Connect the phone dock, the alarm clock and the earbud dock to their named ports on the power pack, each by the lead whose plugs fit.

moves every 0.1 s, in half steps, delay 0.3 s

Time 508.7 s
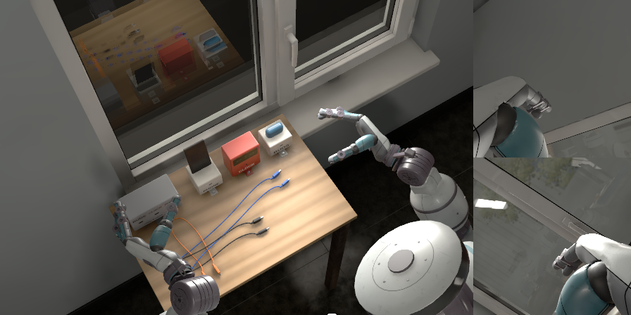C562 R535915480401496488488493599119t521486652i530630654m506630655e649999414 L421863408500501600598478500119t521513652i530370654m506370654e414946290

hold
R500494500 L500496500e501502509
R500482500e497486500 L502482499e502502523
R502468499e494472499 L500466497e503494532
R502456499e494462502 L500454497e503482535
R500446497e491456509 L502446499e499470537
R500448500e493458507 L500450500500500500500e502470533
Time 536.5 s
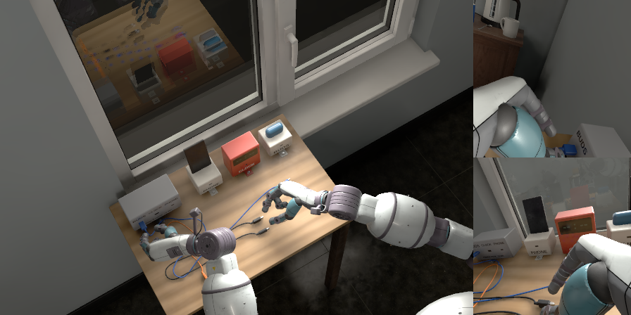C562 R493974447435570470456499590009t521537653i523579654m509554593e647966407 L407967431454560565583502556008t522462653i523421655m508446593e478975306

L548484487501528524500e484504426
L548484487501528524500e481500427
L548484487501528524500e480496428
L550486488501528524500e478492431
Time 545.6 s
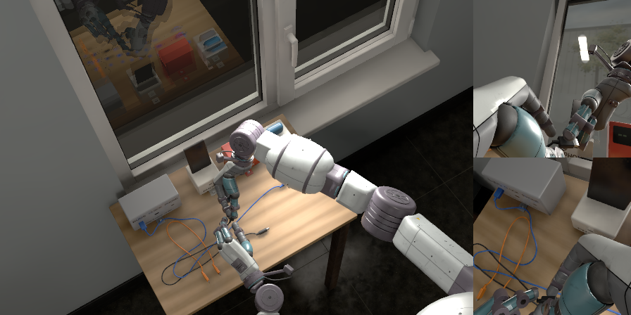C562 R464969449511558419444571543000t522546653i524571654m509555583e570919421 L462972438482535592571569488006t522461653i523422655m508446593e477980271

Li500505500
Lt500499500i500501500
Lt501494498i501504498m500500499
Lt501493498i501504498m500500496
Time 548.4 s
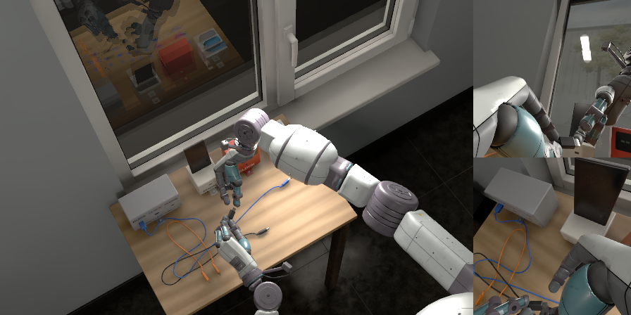C562 R466964458503561421437563547014t522534653i523582655m509556589e576919424 L460969438480536591574566490000t521454652i525431654m509444578e478980273

R539520515510508533500m500499502 L453506498500472472500t501493498i501507497e529516538
R539520515510508533500 L454508497500472472500t501491498i501509497e532516540
R540520517511508534500 L454506497498472473500t501490497i501511497e529512544
R542522515511510534500m500499501 L453504498498472473500t502488496i502512496e528508548
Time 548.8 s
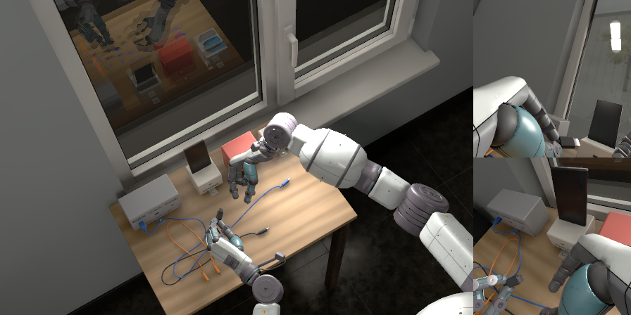C562 R473967462485567427428544554015t522534653i523582655m509556590e594931427 L452971437473539588584554502000t521453652i525431654m509444578e481982277

R542522515510510536500 L453504498500472472500t501487496i502513495e527508552
R539522515510508536500 L453506498500472472500i502513495e528506555
R536522516510506533500 L453508498498470473500e525502558
R532518515509506527500 L450504499498470473500t502487496
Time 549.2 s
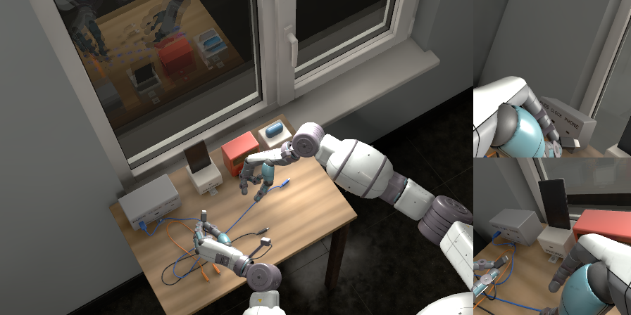C562 R481972466462566436424517562014t522534653i523582655m509554592e617948422 L440972437464547581592533522000t521453652i525432654m509444578e488985288

R524516509505506519500 L453506498498472473500
R515510504503504512500 L453506498498472473500
L453506498500472472500e506484563
L452506500500474472500e479472555
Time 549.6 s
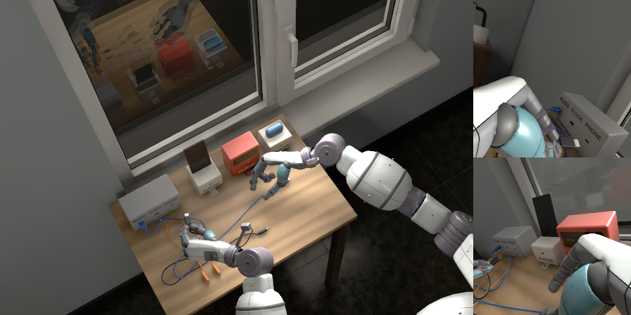C562 R487975469448562442425498566014t522534653i523582655m509554592e625956417 L430974436459554574591516538000t521453652i525432654m509444578e492985297

L450506502499474476500e469468552
L456506504499478479500e473468547
L467504512500486484500e469468536
L476502517499492492500e467472525
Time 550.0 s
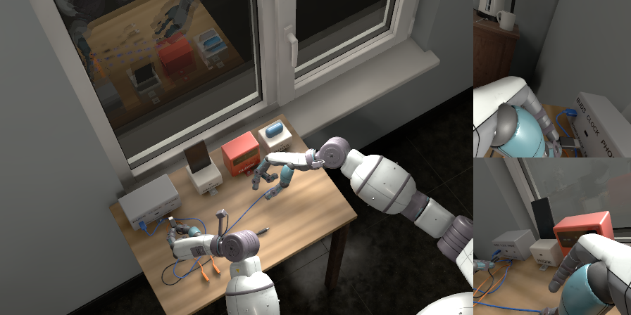C562 R488976469445561443426495567014t522534653i523582655m509554592e627959415 L420976435458562566583498555000t521453653i525432654m509444578e493982309

L484504513e481482518
L494504511t501491497i501509497e494492511
L498500506t501495499i501505499
hold
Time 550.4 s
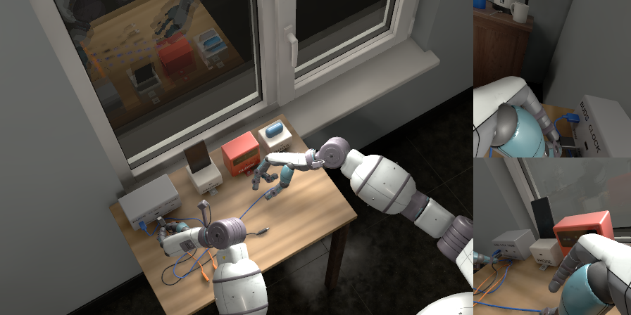C562 R488976469445561443426495567014t522534653i523582655m509554592e627959414 L413977438458567561577491564000t521453653i525432654m509444578e485975318

hold
Lt501494498i501506498
hold
L498498503497500500500
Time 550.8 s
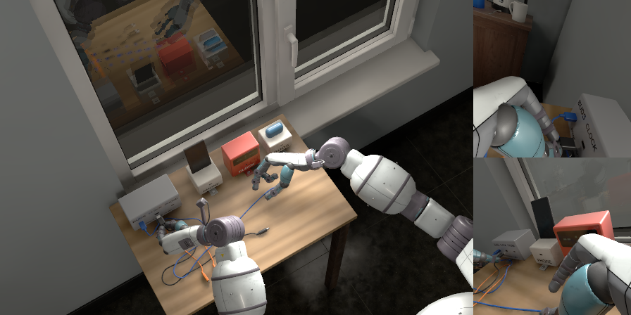C562 R488976469445561443426495567014t522534653i523582655m509554592e627959414 L413978439458567561577491563000t521453653i525432655m509444578e485974318

L497498508496500502500
L495498509496500502500
L495500509
L495500509
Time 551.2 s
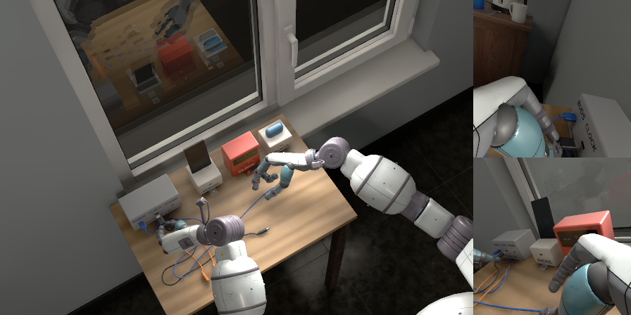C562 R488976469445561443426495567014t522534653i523582655m509554592e627959414 L412977439457568560577492563000t521454653i525432655m509444578e485974319

L497500508
L497500508
Lt501492498i501508498
L496500505t502491498i502510497
